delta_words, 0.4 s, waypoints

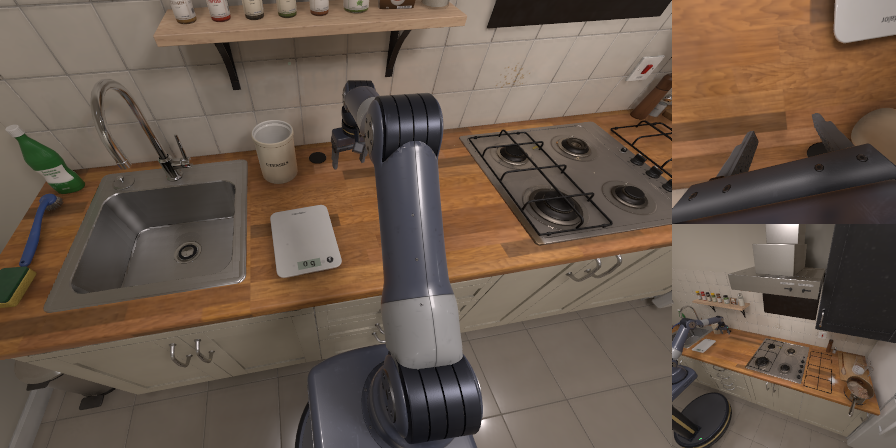R 40 584 701, -7 99 12, -93 -2 -37, 80. Base. Head -10 52. Camera 675, 0 79 62, 100 0 0

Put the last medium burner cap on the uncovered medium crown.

R left 96 down 24 away 110 tipaway 16 ccw 22 tipleft 8 B500500500
